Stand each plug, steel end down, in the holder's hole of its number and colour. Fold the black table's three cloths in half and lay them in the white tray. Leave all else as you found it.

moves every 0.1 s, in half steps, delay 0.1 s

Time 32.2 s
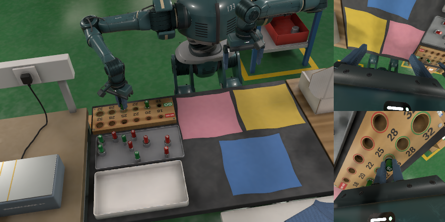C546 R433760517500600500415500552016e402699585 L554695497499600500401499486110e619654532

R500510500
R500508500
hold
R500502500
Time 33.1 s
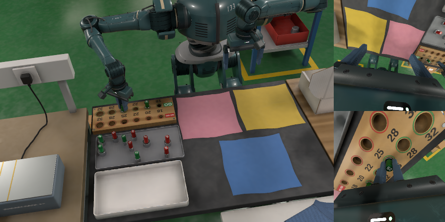C546 R433763517500600500415500552021e402699585 L554695497499600500401499486110e619654532

hold
hold
hold
R500498500
R500490500
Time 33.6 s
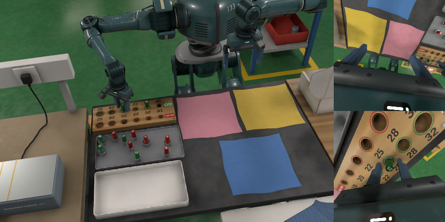C546 R433763517500600500415500552040e402699585 L554695497499600500401499486110e619654532

R500480500
R500464500e502508504
R503452497e501510499
R514452488
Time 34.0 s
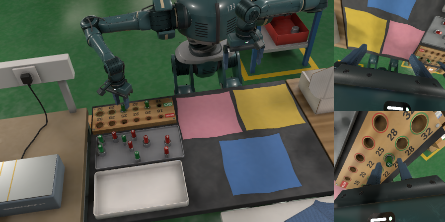C546 R433756517500600500415500552040e402700585 L554695497499600500401499486110e619654532

R527464474
R544480456
R557492444
R564500437
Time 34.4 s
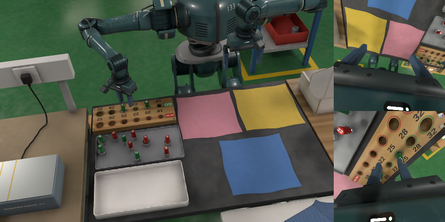C546 R440750510500600500415500552040e402697577 L554695497499600500401499486110e619654532

R567502434
R568502435
R567502437
R567500434
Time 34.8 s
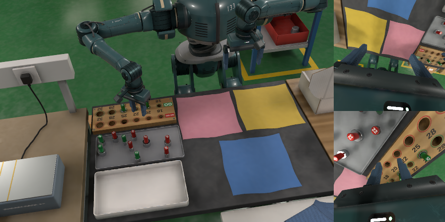C546 R455750495500600501415500552040e406688554 L554695497499600500401499486110e619654532

R567500434e549470412
R568500435e554470419
R566502435
R563504438
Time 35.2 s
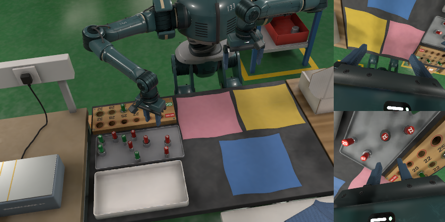C546 R470750480500600501415500552040e416681534 L554696497499600500401499486110e619654532

R557506444
R540514460
R525524476
R511532488
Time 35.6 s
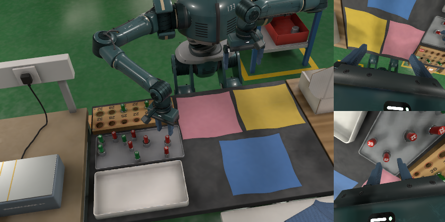C546 R480752470500600501415500553040e428680522 L554695497499600500401499486110e619654532

R503536497
R499536501
R500534500
R500526500
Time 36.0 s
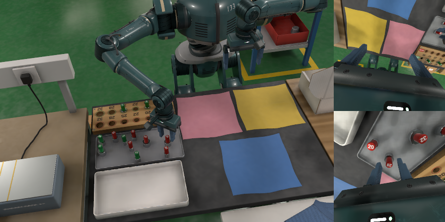C546 R481760469500600500415500552040e430683519 L554695497499600500401499486110e619654532

R500516500
R499508501
hold
R500500500
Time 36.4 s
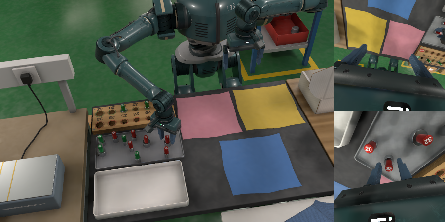C546 R481763469500600500415500552040e430685519 L554695497499600500401499486110e619654532

hold
R500500500500500500495
hold
R500500500500500500495
R500500500500500500495
R500500500500500500495
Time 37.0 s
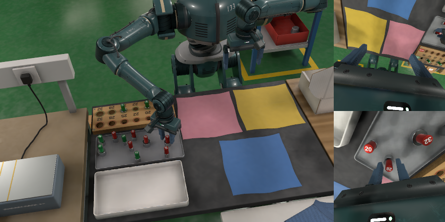C546 R481763469500600500415500552033e430685519 L554695497499600500401499486110e619654532

R500500500500500500495
R500500500500500500495
R500500500500500500495
R500500500500500500495
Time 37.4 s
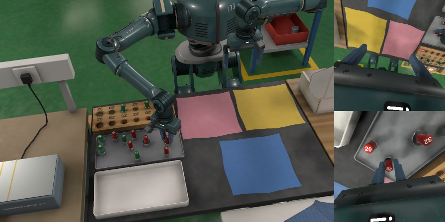C546 R481763469500600500415500553023e430685519 L554695497499600500401499486110e619654532

R500500500500500500495
R500500500500500500495
R500500500500500500495
R500498500
R500490500500500500495
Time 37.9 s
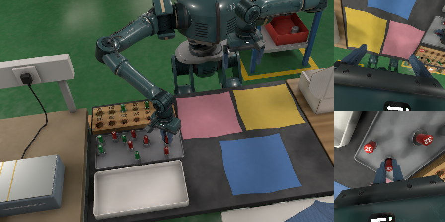C546 R481763469500600500415500553016e430685519 L554695497499600500401499486110e619654532

R500480500
R500462500e500476503
R500448500500500500504e497474506
R497442500
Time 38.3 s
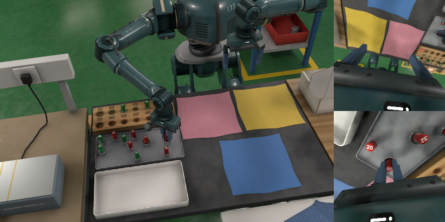C546 R481759469500600500415500553016e430682519 L554695497499600500401499486110e619654532

R490446505
R472458512
R451472523
R435486532
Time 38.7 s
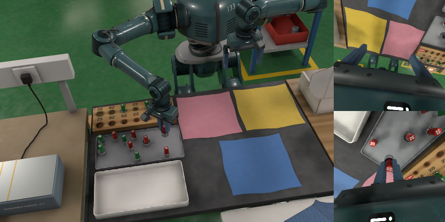C546 R478748470500600500415500552016e426679523 L554695497499600500401499486110e619654532

R424496538
R418500541
R417498540
R418498538
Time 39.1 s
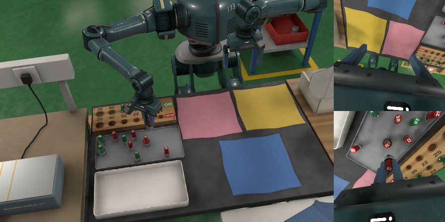C546 R462746479501600500415500552016e415682536 L554695497499600500401499486110e619654532

R418500541
R418500541
R418498538
R419498540
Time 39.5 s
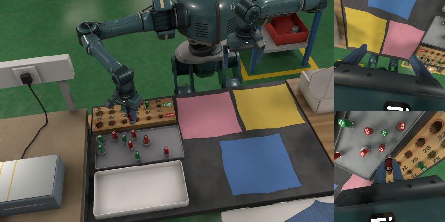C546 R444746488501600500415501552016e406687553 L554695497499600500401499486110e619654532

R419500540
R430504534
R443512529
R464524518
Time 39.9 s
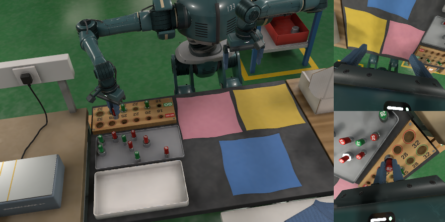C546 R427746496501600500415501552016e402693567 L554695497499600500401499486110e619654532

R482532508
R494536500
R500536500
R501526501
